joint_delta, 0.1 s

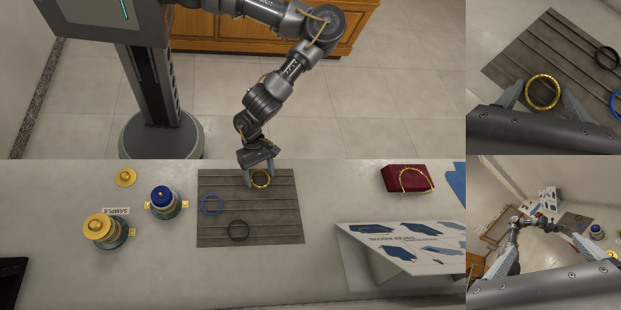R joints 116 20 -47 131 -66 1 -6, 329 64 515, 22 88 -42, 83 -39 -39, 110. L joints 97 71 -122 117 -53 -43 -21, 487 519 23, 49 30 -82, 53 -85 0, 77. Torso joints 736. Base. Camera 790 378 765, -45 6 -89, -5 99 9

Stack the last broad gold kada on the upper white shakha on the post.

L500500500500500500500485 B500500500
